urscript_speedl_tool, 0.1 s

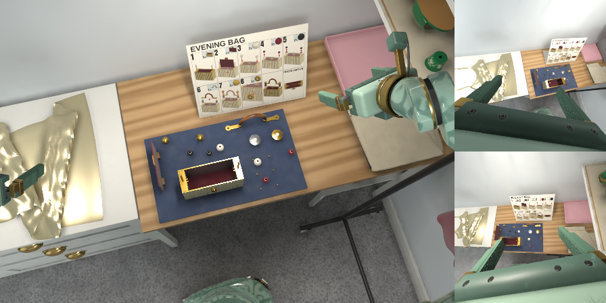R 241 678 360, -26 79 55, 90 0 43, 110. L -397 678 196, 9 79 61, 99 0 -15, 110. Base. Camera 1386, 0 95 31, 100 0 0

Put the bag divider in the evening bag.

speedl(in_tool([-0.019, -0.003, 0.024, 0.00, 0.00, 0.00]), a=5) # right
rq_move(0) # right
speedl(in_tool([-0.018, -0.001, 0.024, 0.00, 0.00, 0.00]), a=5) # left
rq_move(0) # left
set_base([0.000, 0.000, 0.00])
